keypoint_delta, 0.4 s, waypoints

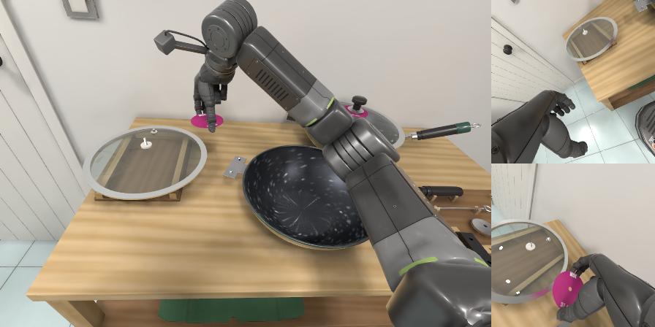R -73 286 506, -1 99 -12, -36 11 93, 71, tips 15 0 125, 24 85 126, 6 86 126, -10 41 61, -21 40 55. L -388 259 107, 5 96 -26, 16 -26 -95, 67, tips 15 -6 124, 21 -88 126, 4 -87 125, -12 -88 122, -27 -87 110. Base. Head -30 33. Camera 461, 4 64 77, 100 -7 0

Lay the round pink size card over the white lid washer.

R340535502505510544502492513t500504501i500498500m500499500r500500500l500500500 L499500499499502505501499497t500499500i500499500m500500500l499497498 B500500500
